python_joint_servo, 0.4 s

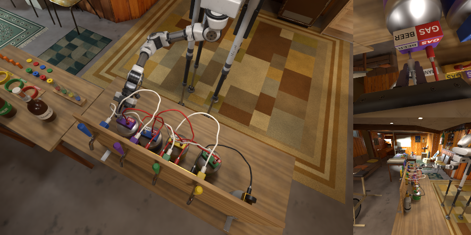R joints 75 69 -82 96 -131 48 -156, 893 -239 239, 82 0 -57, 0 100 -1, 16. Torso joints 664. Base. Camera 1172 204 1085, -44 -17 -88, -45 89 5
arm.servo_j([1.312, 1.200, -1.432, 1.683, -2.286, 0.831, -2.723])
arm.gripper.move(0.016)
torso.move(0.664)
base.move(0.000, 0.000, 0.000)

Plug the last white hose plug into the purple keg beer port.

arm.servo_j([1.311, 1.208, -1.466, 1.670, -2.292, 0.795, -2.717])
arm.gripper.move(0.000)
